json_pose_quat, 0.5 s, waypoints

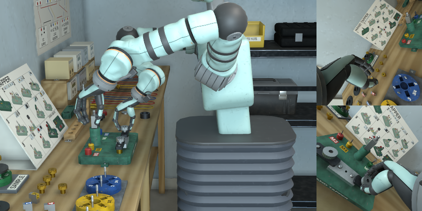R 360 36 68, 0 1 -100, 99 -11 0, 21, tips 13 23 105, 20 56 105, 5 56 106. L 397 451 217, 0 0 -100, -94 34 0, 19, tips 13 -23 105, 20 -55 105, 5 -55 105. Base. Camera 133 1800 617, 6 -96 -26, -100 -6 -1
{"right": {"position": [0.360, 0.036, 0.068], "rotation": [0.001, -0.746, -0.665, -0.003], "gripper": 0.021, "thumb": [0.013, 0.023, 0.105], "index": [0.020, 0.056, 0.105], "middle": [0.005, 0.056, 0.106]}, "left": {"position": [0.397, 0.451, 0.217], "rotation": [0.002, -0.575, 0.818, -0.001], "gripper": 0.019, "thumb": [0.013, -0.023, 0.105], "index": [0.020, -0.055, 0.105], "middle": [0.005, -0.055, 0.105]}, "base": [0.000, 0.000, 0.000]}

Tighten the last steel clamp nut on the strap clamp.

{"right": {"position": [0.360, 0.035, 0.068], "rotation": [-0.001, -0.491, -0.871, 0.002], "gripper": 0.025, "thumb": [0.012, 0.021, 0.105], "index": [0.021, 0.059, 0.106], "middle": [0.004, 0.058, 0.106]}, "left": {"middle": [0.005, -0.056, 0.105]}}
